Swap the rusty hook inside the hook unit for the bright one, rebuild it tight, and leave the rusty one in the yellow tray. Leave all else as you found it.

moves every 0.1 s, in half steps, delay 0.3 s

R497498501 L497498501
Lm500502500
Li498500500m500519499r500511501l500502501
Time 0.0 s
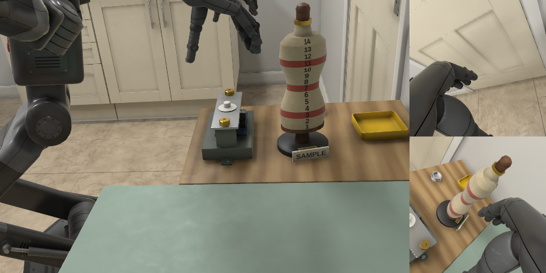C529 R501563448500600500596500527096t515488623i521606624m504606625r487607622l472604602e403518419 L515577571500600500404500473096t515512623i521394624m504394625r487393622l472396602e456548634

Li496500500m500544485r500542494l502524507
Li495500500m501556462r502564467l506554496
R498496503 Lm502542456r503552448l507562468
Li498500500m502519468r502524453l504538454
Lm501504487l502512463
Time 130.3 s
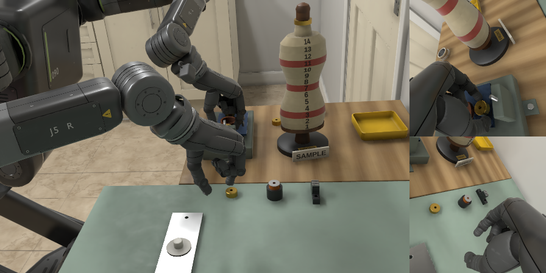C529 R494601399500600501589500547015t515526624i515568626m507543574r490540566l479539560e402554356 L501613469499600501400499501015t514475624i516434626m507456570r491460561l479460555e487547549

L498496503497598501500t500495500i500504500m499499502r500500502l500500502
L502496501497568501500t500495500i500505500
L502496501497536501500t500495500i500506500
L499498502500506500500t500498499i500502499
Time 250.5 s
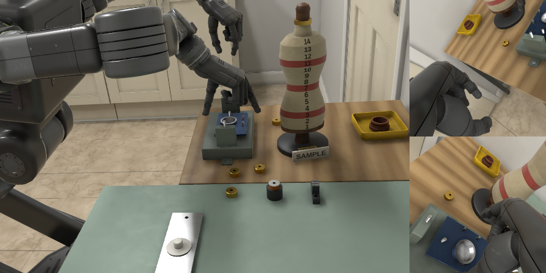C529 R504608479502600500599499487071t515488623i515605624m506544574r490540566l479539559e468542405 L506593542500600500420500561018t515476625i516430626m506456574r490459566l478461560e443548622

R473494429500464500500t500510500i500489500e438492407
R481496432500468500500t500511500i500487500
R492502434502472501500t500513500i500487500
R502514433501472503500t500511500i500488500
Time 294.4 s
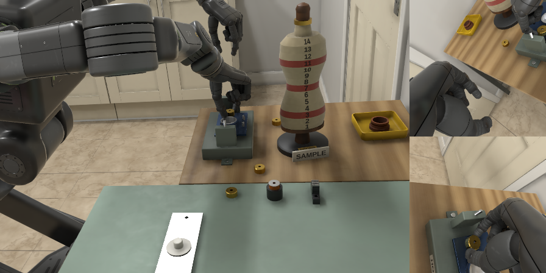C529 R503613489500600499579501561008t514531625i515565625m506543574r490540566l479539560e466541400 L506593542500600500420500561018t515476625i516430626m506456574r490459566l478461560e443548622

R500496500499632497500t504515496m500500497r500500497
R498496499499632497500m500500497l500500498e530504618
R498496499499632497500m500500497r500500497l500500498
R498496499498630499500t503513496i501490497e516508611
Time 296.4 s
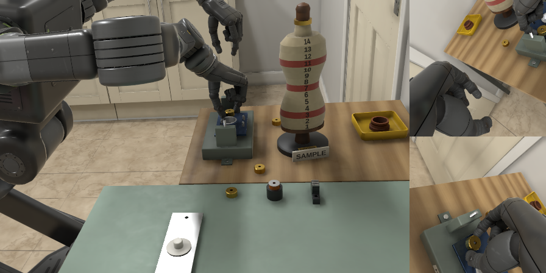C529 R503613489500600499581500559010t514530624i515566625m506543570r490540562l479539556e466543400 L506593542500600500420500561018t515476625i516430626m506456574r490459566l478461560e443548622

R497498501500528500500t500509497i502490498m500501498r500501498l500501498
R499498502500568500500t500514495i502485496m500500497r500500497l501500497
R499498502500602500500t500512496i501488496m500500497l501500497
R500498500501622498500t502514496i501487496m500500497r500500497l501500497
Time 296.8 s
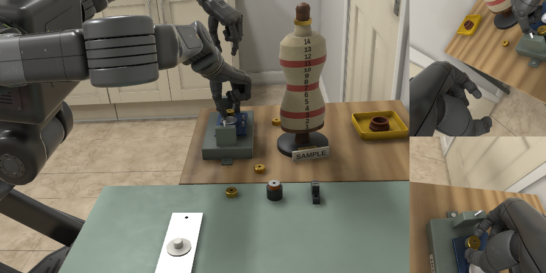C529 R503613489500600500576500565007t515532624i515565625m506543573r490540566l479539559e466543399 L506593542500600500420500561018t515476625i516430626m506456574r490459566l478461560e443548622

R498498499499628497500t503514496i502488496m500500497r500500497
R499496497498632499500m500500497l500500498e535516614
R499496497498632499500m500500497r500500497l500500498
R498496499498632499500e520506611
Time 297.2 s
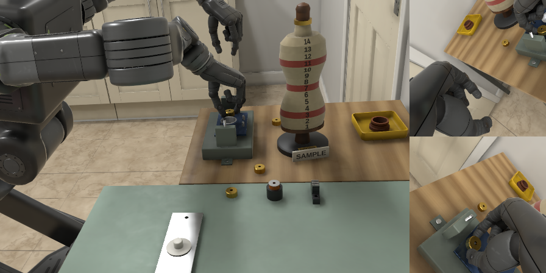C529 R503613489500600500600500501007t514531624i515563625m506544569r490540562l479539556e472547411 L506593542500600500420500561018t515476625i516430626m506456574r490459566l478461560e443548622

R498498499498620499500t502510497i501493498e513504600
R498496499498584499500t500502500i500498500m500500501r500500501l500500501
R497496498498546499500t500499500i500501500
R498496496500510500500t500498500i500501500
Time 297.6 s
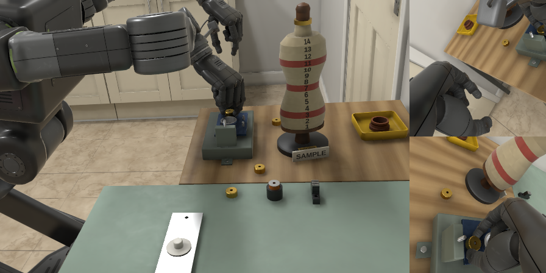C529 R503613489500600500568500427007t514531624i515564625m507544566r490540559l479539554e476549431 L506593542500600500420500561018t515476625i516430626m506456574r490459566l478461560e443548622

R498498496500478500500t501498500i500501500m500500501r500500501e498482492
R499498497500434500500
R498498499500396500500i500501500e489458430
R498498499500376500500i500499500
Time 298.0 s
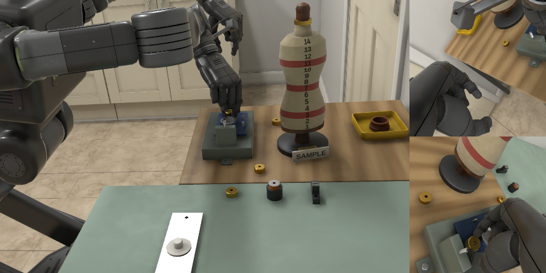C529 R503613489500600500557500418011t513529624i515565625m507544568r490540561l479539555e476549434 L506593542500600500420500561018t515476625i516430626m506456574r490459566l478461560e443548622

R497498498500370500500e476470395
R497498498500370500500
R497498498502372501500e464488395
R498498499502380501500
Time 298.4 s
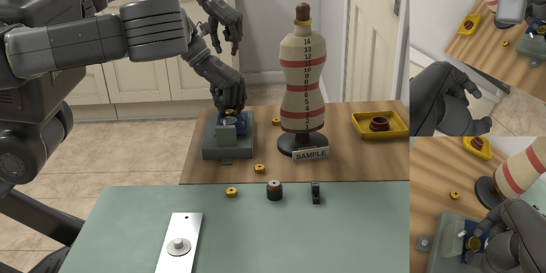C529 R503613489500600500597500476011t514528625i515565625m507544568r491540561l479539555e473543419 L506593542500600500420500561018t515476625i516430626m506456574r490459566l478461560e443548622

R498498499502388501500t501502500i500498500m500500506r500500505l500500505e468486431
R498498499503416499500t501506500i499500500
R498498499503448499500i500499500
R498496499503478499500t500502499i500498499
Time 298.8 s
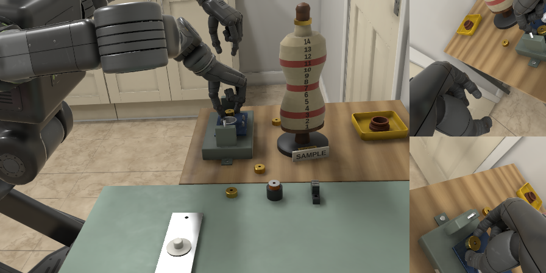C529 R503613489500600499585501552011t514529625i515566625m507543569r491540562l479539556e467540402 L506593542500600500420500561018t515476625i516430626m506456574r490459566l478461560e443548622

R500498500t499506498i501492498m500500499r499500499l500500499
R500498500500498500500t500511496i502487496m500500497r500500497l501500497
Rt500514496i502485496
Rm500500497r500500497l501501497
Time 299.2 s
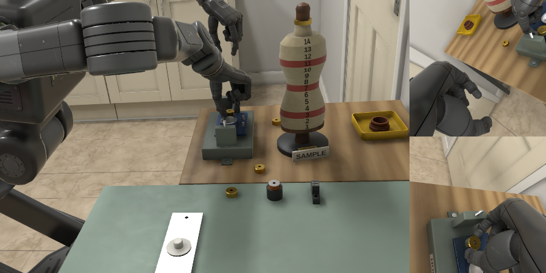C529 R503613489500600500571500570008t516531624i515565625m507543574r490540566l478539560e465540399 L506593542500600500421500561018t515476625i516430626m506456574r490459566l478461560e443548622

Rm500500497r500500497l501500498
R497498501500502500500m500500497l500500498
R497498501500510500500i502487496m500500497r500500497l500500498
R496498500500530500500t500513496i502489496m500500497l500500498e506516506
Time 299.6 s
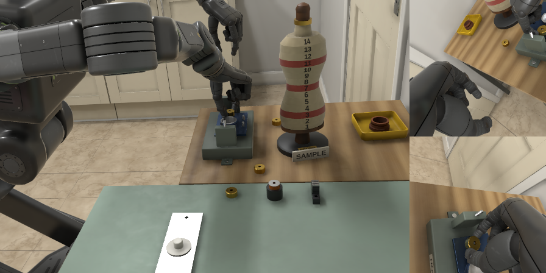C529 R503613489500600500571500571007t516531624i515563625m507544570r490540562l479540556e465539399 L506593542500600500420500561018t515476625i516430626m506456574r490459566l478461560e443548622

R497498498500568500500t500514496i502488496m500500497r500501497l500501498e515532521
R498498499500602500500t501510497i502492497m500500497l500501498
R498498499498622499500t502510497i501490497m500500497l500501498
R500498500498628499500t503512497i501488497m500501498r499501499e540514602
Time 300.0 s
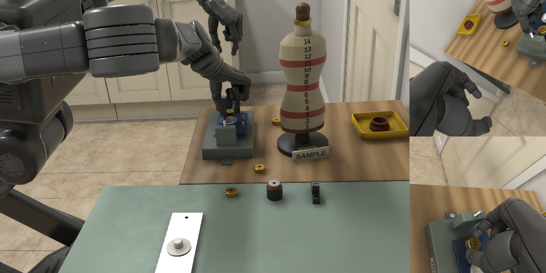C529 R503613489499600500583500556007t514531624i515564625m507544566r491540559l479540553e466542401 L506593542500600500420500561018t515476625i516430626m506456574r490459566l478461560e443548622

R498498499498630499500t503513496i501487496r499501499l500501499e536510616
R499496497498632499500t503514496e529504617
R499498497498632499500t504514496i502487496r500501499e521512614
R499496497498620499500t502509498i501491498e513514597
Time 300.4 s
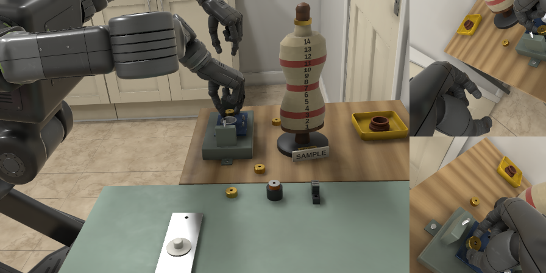C529 R503613489499600501598501480007t513531624i515563625m507544563r490541557l478541552e473546417 L506593542500600500420500561018t515476625i516430626m506456574r490459566l478461560e443548622

R497496498497582501500t500502500i500498500
R497496498497544501500t500499500i500501500r500499501
R497498498499508502500t500499500i500501500
R497498498500478500500t500498500i500502500e500510486
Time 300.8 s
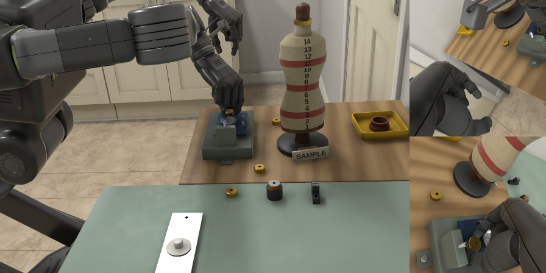C529 R503613489500600500558500419008t513531624i515564625m507545563r490542556l478542551e476548434 L506593542500600500420500561018t515476625i516430626m506456574r490459566l478461560e443548622

R499498497500434500500
R499500497500396500500
R499498497500374500500t501499500l500499501
R497498498502370501500t501499500i500499500m500499502r500500501e476476391
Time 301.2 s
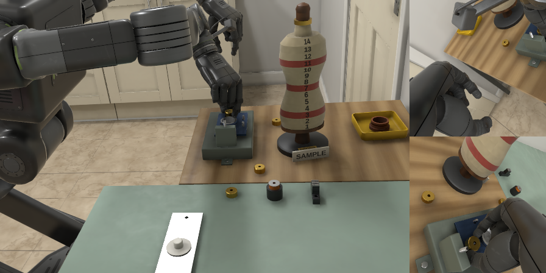C529 R503613489500600500566500425012t513529625i515566626m507545563r490541557l478542551e476549432 L506593542500600500421500561018t515476625i516430626m506456574r490459566l478461560e443548622

R497498498502372501500
R497498498503372499500e463486397
R497498498503380499500
R497498498503388499500t501503500i500498500m499500508r500499508l501498507
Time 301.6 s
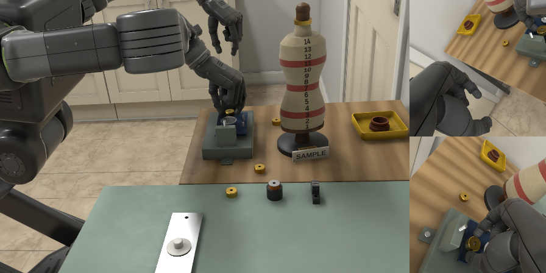C529 R503613489499600499600501497012t514527625i515566626m507544564r490541558l478541552e472545413 L506593542500600500421500561018t515476625i516430626m506456574r490459566l478461560e443548622

R498498499502416501500t501506500i500496500m499500509
R500498500503448499500i500498500e488490478
R500498500503484499500t501506500
R498498499500508500500t501505498i501494498
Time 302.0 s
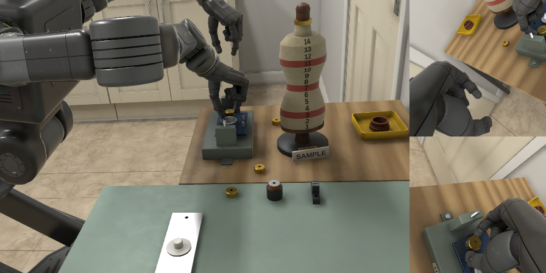C529 R503613489500600499578500563009t514530625i515566626m506543571r490540564l479539557e466544399 L506593542500600500420500561018t515476625i516430626m506456574r490459566l478461560e443548622

R498500499499546502500t501511497i502488497m500500498r500501498l500501498e511518516
R498500499500582500500t501515495i503483495m500500497r500500497l501500497
R498498499501612498500i502484495m500500497l501500497
R498498499499624497500t503515495m500500497r500500497l501501497e538514590
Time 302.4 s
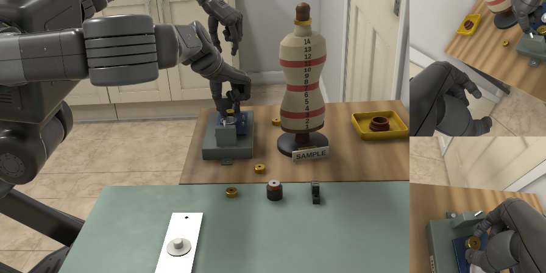C529 R503613489500600499578501562007t515531625i515564626m506543573r490540565l479539559e466543399 L506593542500600500420500561018t515476625i516430626m506456574r490459566l478461560e443548622

R498498499498630499500t504515495m500500497r500500497l501500498
R499498497498630499500t506515495m500500497l500500498e534514613
R498498496500632500500t508516496m500500497r500500497l500500498e525518615
R498498499500630500500t509515496i502487496e518504612
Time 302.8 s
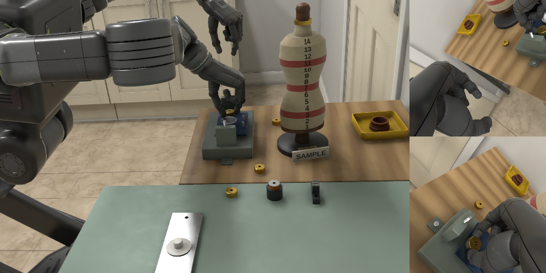C529 R503613489500600500600500492007t510531624i516563625m506544569r490540561l479540555e472548413 L506593542500600500420500561018t515476625i516430626m506456574r490459566l478461560e443548622

R497496501498604499500t504507499i501494499m500500499r500500499
R498496503498566499500t500499500i500501500m500500502r500500502l500500501
Rt501498500i500502500m500500502r500500502
R502498501502500501500t502497500
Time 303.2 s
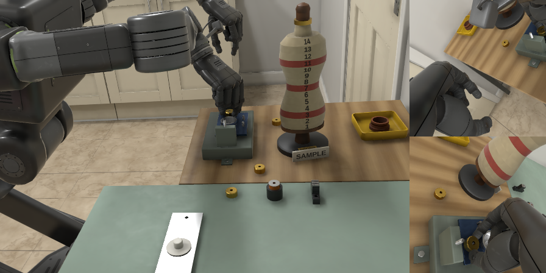C529 R503613488500600500563500422005t508532624i515562625m506544567r490540559l479540553e476549432 L506593541500600500421500561018t515476625i516430626m506456574r490459566l478461560e443548622

R500498500502462501500t501497500i500501500e496460483
R499498497500424500500t501497500i500501500e492442455
R498498496500394500500
R498498496500382500500t501498500l501500501
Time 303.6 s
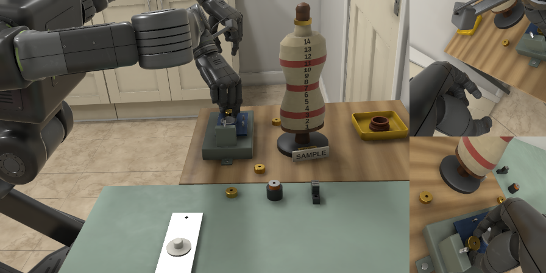C529 R503613489500600500560500420010t509529624i515565626m506544568r491540561l479540554e476549434 L506593542500600500420500561018t515476625i516430626m506456574r490459566l478461560e443548622

R498498499502382501500t502499501m500500502r500500502l500500502
R498498499500384500500t505501501i500499500m500500506r500500504l500500504
R498498499500404500500t504505501i500495500r499500505l500499505
R497498498501438498500t503506500
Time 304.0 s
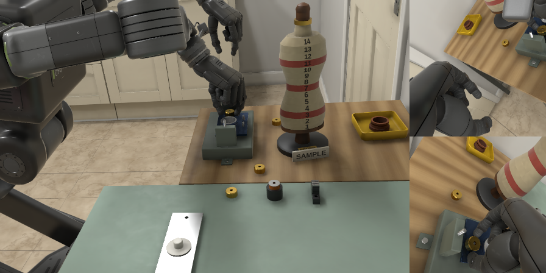C529 R503613489500600500598500478013t510527624i515566626m506544569r491540561l479540555e473542419 L506593542500600500420500561018t515476625i516430626m506456574r490459566l478461560e443548622

R498498499t501506500i500497500
R498498499502502501500t501504499i501495499
R498498499502538501500t501509497i502490497m500500498r500501498l500501498e511494535
R498498499500578500500t501514495i502485495m500500497r500500497l501500497
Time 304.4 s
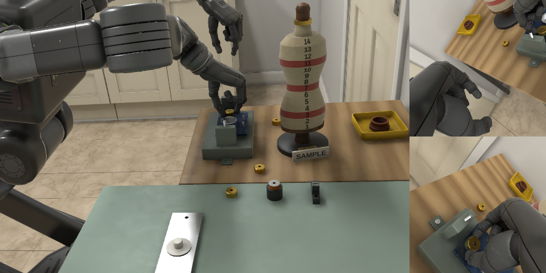C529 R503613489501600500597499524009t515530625i515564626m506544574r490540566l479539560e469542407 L506593542500600500420500561018t515476625i516430626m506456574r490459566l478461560e443548622

R498498499500606500500t502515495i502484495m500500497l501500497
R498498499500618500500m500500497r500500497l501501497e527520604
R498498499500618500500t506515496m500500497r500500497l501500497
R497498501498620499500i502487496l500500498
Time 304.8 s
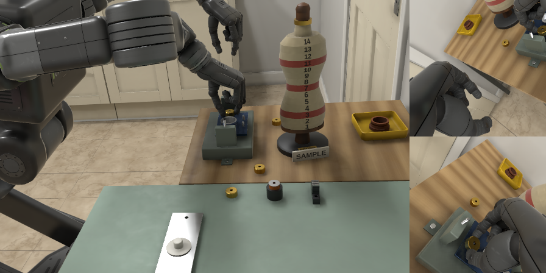C529 R503613489500600500599500484007t512531624i516563626m506544572r490540564l479539557e473543417 L506593542500600500420500561018t515476625i516430626m506456574r490459566l478461560e443548622

R496498500497598501500t503507498i500494498m500500499r500500499l500499500
R496498500497564501500t500499500i499500500m500500502r500500502l500500502
R497498498500532500500i499501500r500500502
R497498498t501498500i500501500
